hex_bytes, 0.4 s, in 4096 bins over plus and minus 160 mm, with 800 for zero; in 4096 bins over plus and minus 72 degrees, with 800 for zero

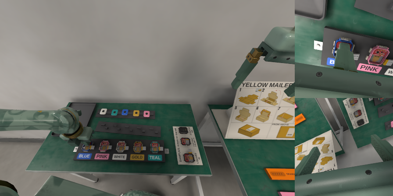R 282 185 206, 0 100 0, -98 0 22, 110. L -291 550 210, 0 100 0, 100 0 -3, 0. Base. Camera 584, 0 74 68, 100 0 0

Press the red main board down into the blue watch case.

8008008008008008000007F980583F800800800FFF800800800
